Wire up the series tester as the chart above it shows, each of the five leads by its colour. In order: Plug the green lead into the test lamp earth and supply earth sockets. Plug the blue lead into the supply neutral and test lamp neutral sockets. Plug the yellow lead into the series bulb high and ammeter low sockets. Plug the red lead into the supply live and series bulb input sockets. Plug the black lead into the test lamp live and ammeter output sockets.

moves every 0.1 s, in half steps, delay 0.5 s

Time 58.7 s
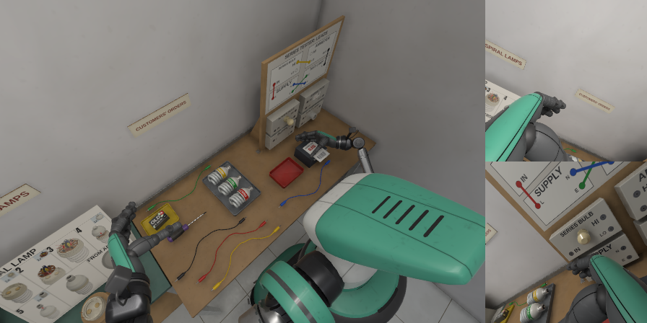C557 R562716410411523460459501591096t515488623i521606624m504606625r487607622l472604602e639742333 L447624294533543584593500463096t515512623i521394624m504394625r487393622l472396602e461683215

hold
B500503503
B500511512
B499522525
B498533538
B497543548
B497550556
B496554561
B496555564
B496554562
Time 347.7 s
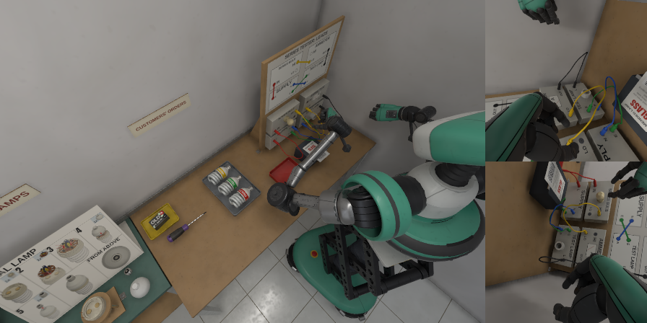C557 R654714453510564576401508507014t515526624i515567626m507544574r490540566l479539559e702733362 L578704430448571548428494431015t515474625i515432626m506457574r490460566l479461559e531707342

hold
hold
hold
hold
hold
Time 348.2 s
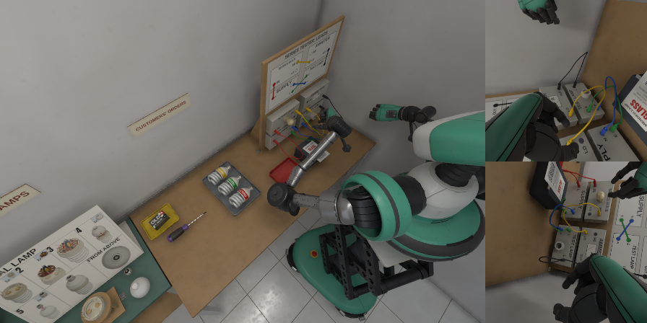C557 R654714453510564576401508507014t515526624i515567626m507544574r490540566l479539559e702733362 L578704430448571548428494431015t515474625i515432626m506457574r490460566l479461559e531707342

done
